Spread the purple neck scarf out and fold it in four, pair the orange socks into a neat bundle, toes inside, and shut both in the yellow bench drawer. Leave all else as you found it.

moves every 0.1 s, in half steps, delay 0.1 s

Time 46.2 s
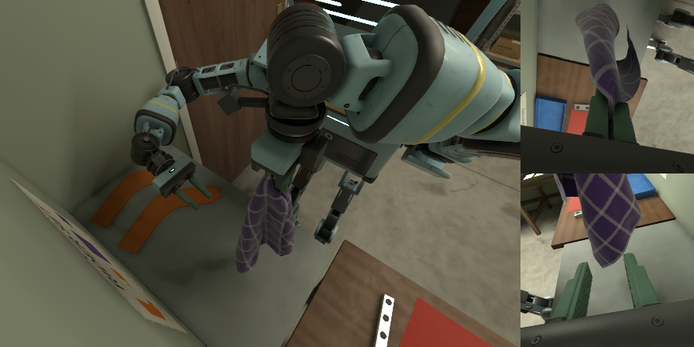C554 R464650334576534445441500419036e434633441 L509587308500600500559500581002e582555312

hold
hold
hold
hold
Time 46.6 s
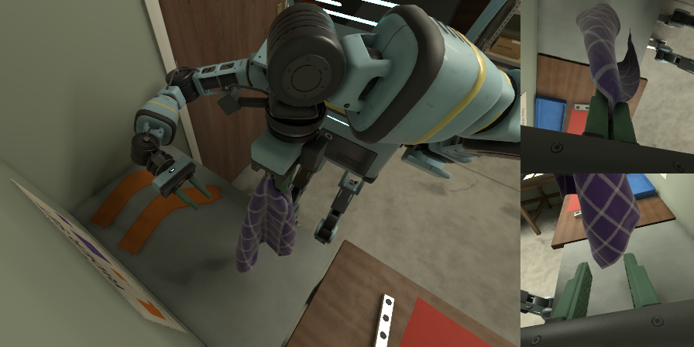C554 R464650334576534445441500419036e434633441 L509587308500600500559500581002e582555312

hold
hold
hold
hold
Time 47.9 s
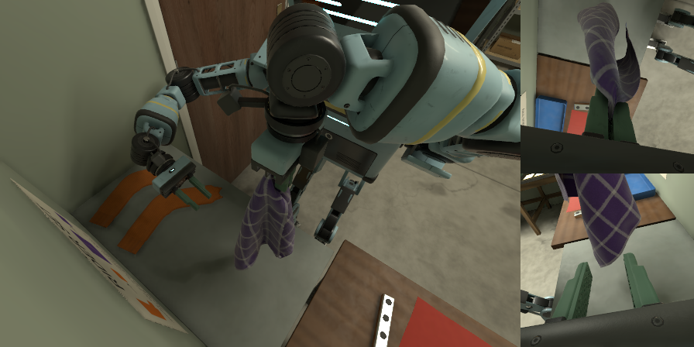C554 R464650334576534445441500419036e434633441 L509587308500600500559500581002e582555312

R554470487503488507497
R566464481504484509500e494478459
R565464482506484508500
R564462485505484506500
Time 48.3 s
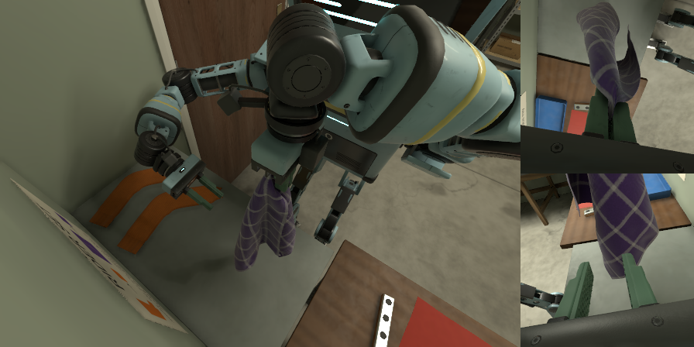C554 R475643331579540453449499414033e433630435 L509587308500600500559500581002e582555312

R558466488503486507500
R536480492
R512494497501498502500
R500500500
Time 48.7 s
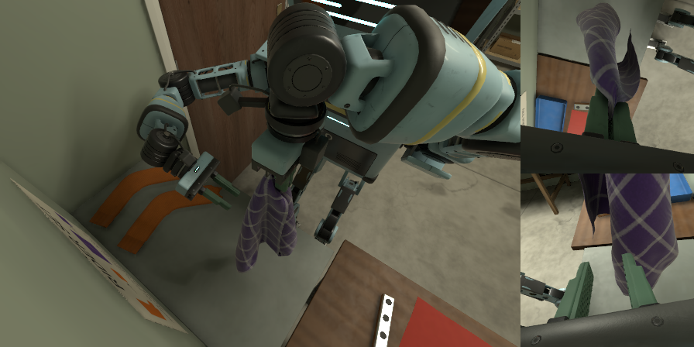C554 R485638328581544460456500410033e433627427 L509587308500600500559500581002e582555312

hold
hold
hold
hold
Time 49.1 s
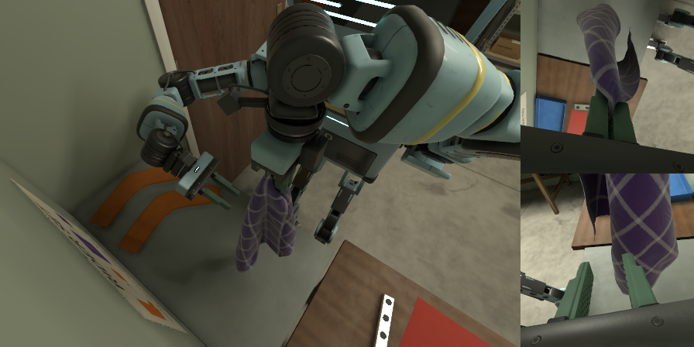C554 R485638328581544460456500410033e433626426 L509587308500600500559500581002e582555312

hold
hold
hold
hold
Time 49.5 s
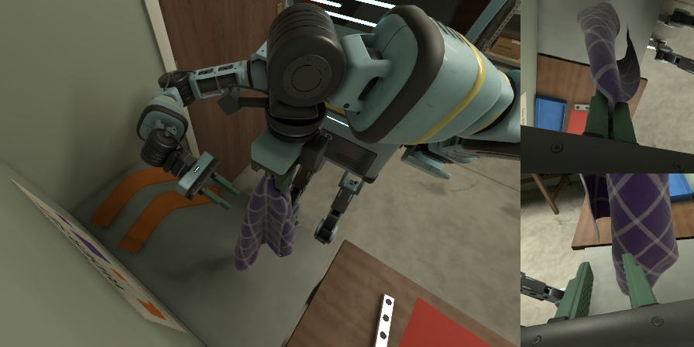C554 R485638328581544460456500410033e433626426 L509587308500600500559500581002e582555312

hold
hold
hold
hold
hold
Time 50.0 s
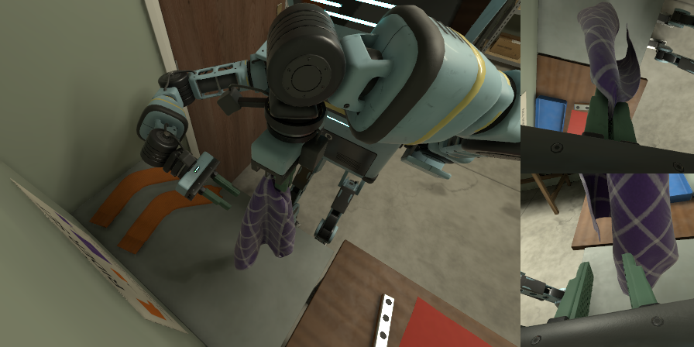C554 R485638328581544460456500410033e433626426 L509587308500600500559500581002e582555312

hold
hold
hold
hold
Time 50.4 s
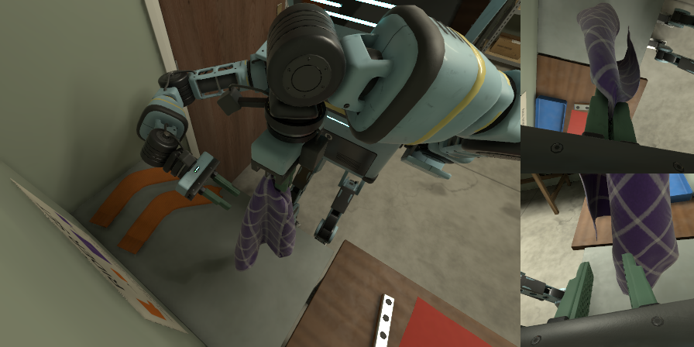C554 R485638328581544460456500410033e433626426 L509587308500600500559500581002e582555312

hold
hold
hold
hold
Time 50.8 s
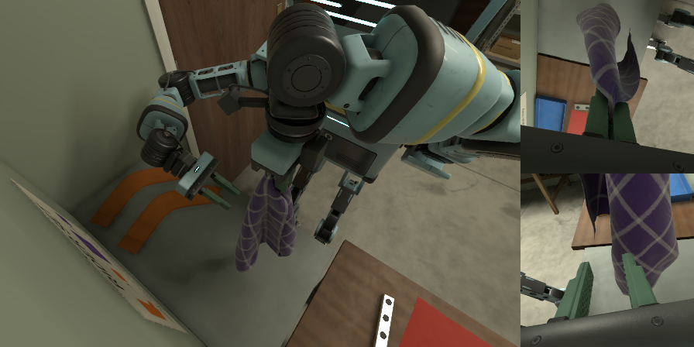C554 R485638328581544460456500410033e433626426 L509587308500600500559500581002e582555312

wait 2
R535506494500498500497
R571512490500496500500
R583516487500496500497
R576516488500496500500
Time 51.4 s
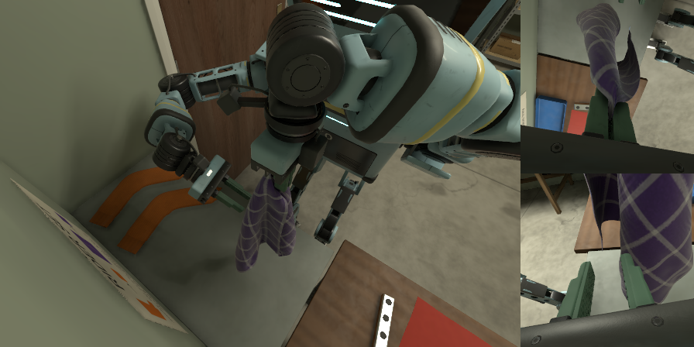C554 R495639327581544462458500409028e433627424 L509587308500600500559500581002e582555312

R562516486e507502468
R548518484e507502472
R539518484e508506474
R535520485e508508476
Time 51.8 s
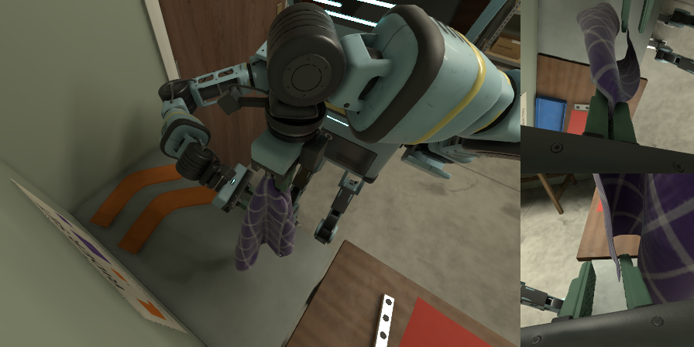C554 R508643324582544463459500409028e435629417 L509587308500600500559500581002e582555312

R520512490
hold
R500500500
R500500500500500500491
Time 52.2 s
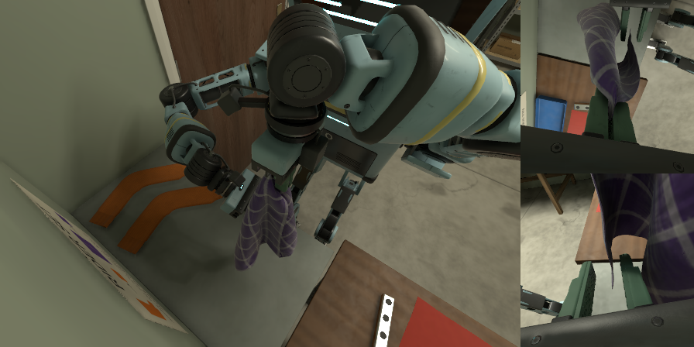C554 R511645322582544463459500409028e436630413 L509587308500600500559500581002e582555312

hold
hold
hold
R498498501500500500491
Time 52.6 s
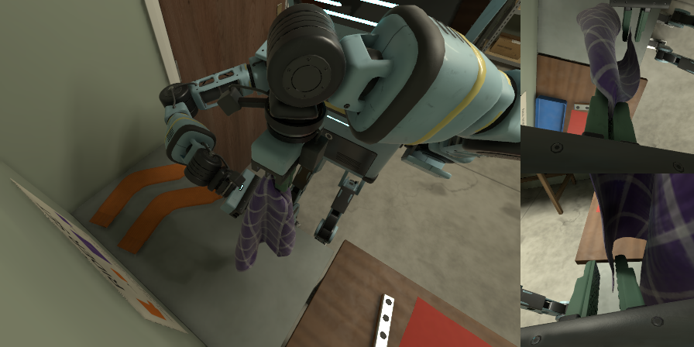C554 R512645322582544463459500409019e436630413 L509587308500600500559500581002e582555312

hold
R500500500
R500500500500500500491
hold
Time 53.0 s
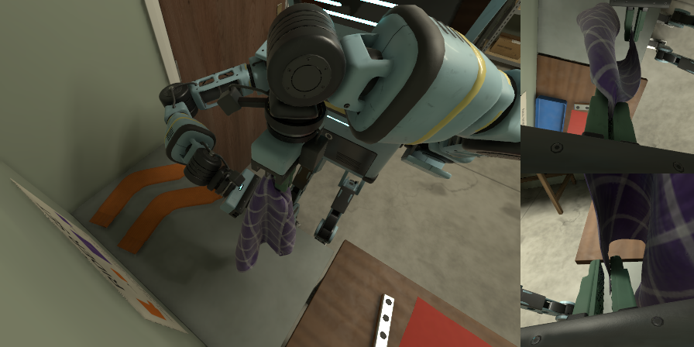C554 R511645322582544463459500409003e436630413 L509587308500600500559500581002e582555312

R500500500
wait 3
R472486534511502514500 L527502496504500498500
R442470568525506530500 L556506493505500497500
R432456579529508537500 L567510497507500497500
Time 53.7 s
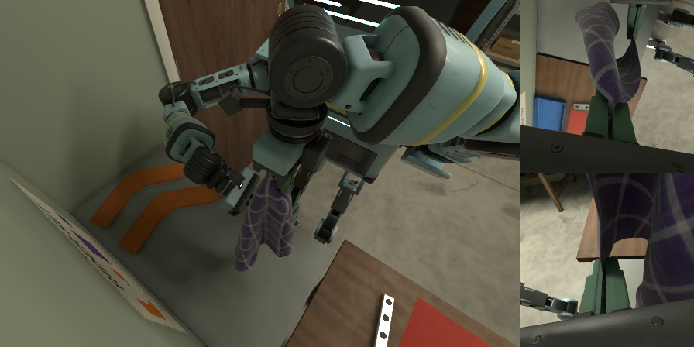C554 R509644325580549464459501409002e435627415 L511587308501600501559499581002e584555311

R433450579531506536500 L567520501506500495500
R434442571531506536500e496420533 L562532504506500495500e559502476
R438434565531506536500e501420521 L556540506506500495500
R444424560529506537500 L553548512508500494500
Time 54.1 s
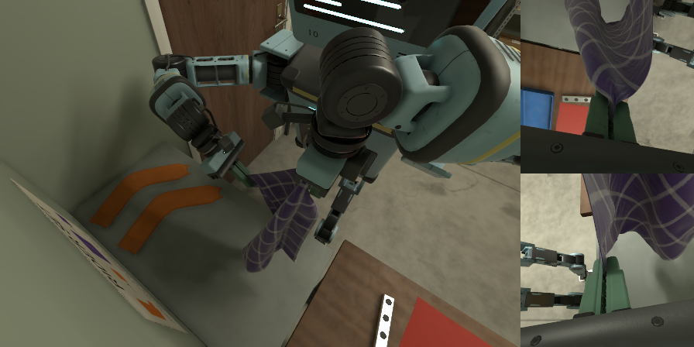C554 R494634341561575474452509413002e432610426 L525591307503600505558494581002e598555304

R448416554529506537500 L549554519508500494500e541534460
R452410548531506536500 L543562524507502497500
R461412539529506533500 L536562525505502497500
R476442525517504521500 L521538516504500498500
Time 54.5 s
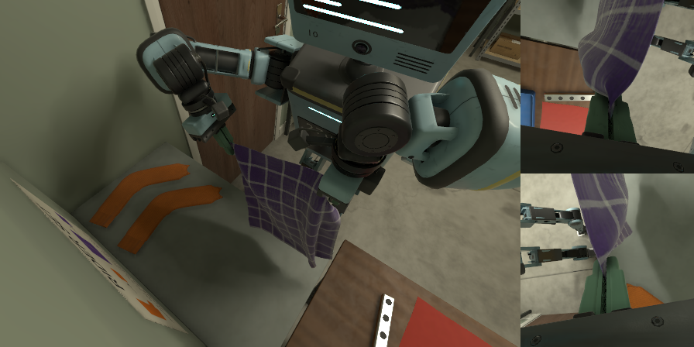C554 R482616353538592489445513418002e434594426 L536603311507599510559488580002e607560297

R492480511506502508500 L507512505
hold
hold
L500500500
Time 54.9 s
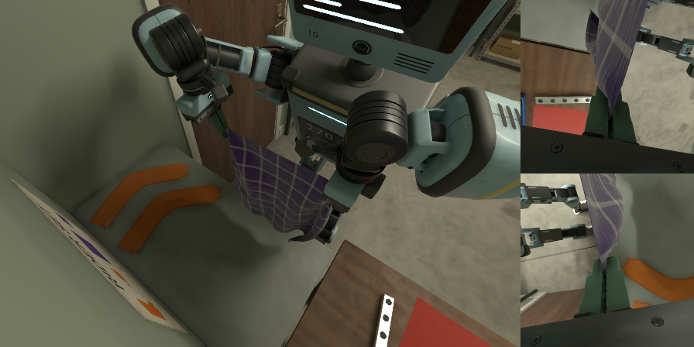C554 R479608356528596495442513420002e436588424 L539608313508599511558486580002e610562295

hold
hold
hold
R500500500
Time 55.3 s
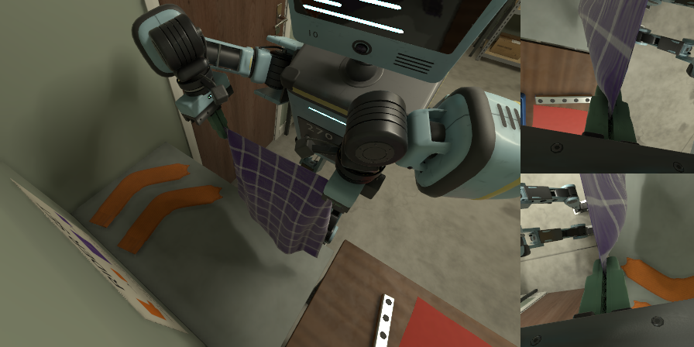C554 R479608356528596496442514420002e436588424 L539608313508599511558486580002e610562295

hold
hold
hold
hold
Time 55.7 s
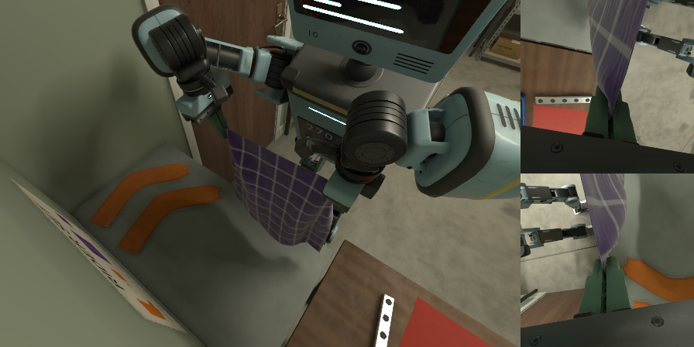C554 R479608356528596496442514420002e436588424 L538608313508599511558486580002e610562295

hold
hold
hold
hold
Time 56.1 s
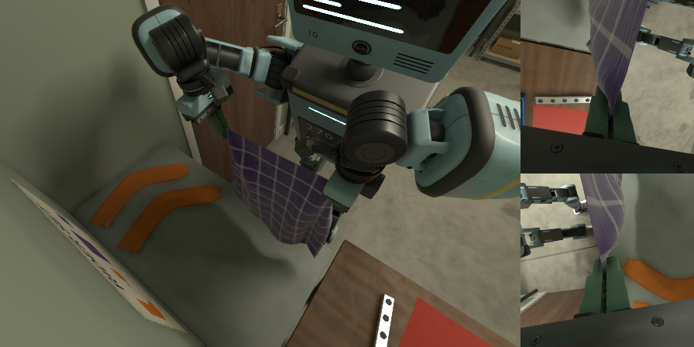C554 R479608356528596496442514420002e436588424 L538608313508599511558486580002e610562295

hold
hold
hold
hold
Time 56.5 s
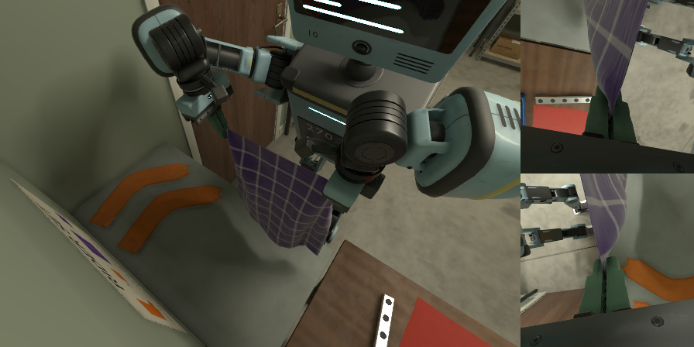C554 R479608356528596496442514420002e436588424 L538608313508599511558486580002e610562295

hold
hold
hold
hold
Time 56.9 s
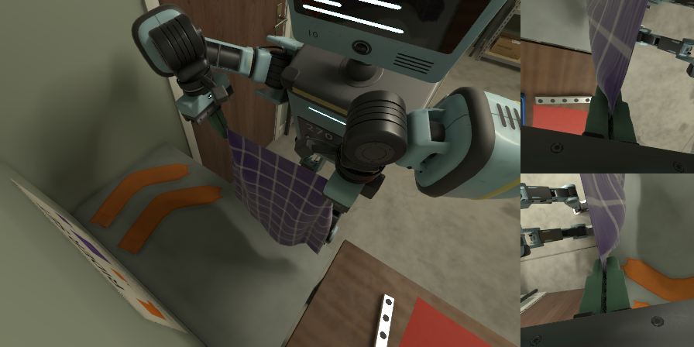C554 R479608356528596496442514420002e436588424 L538608313508599511558486580002e610562295

hold
hold
hold
hold
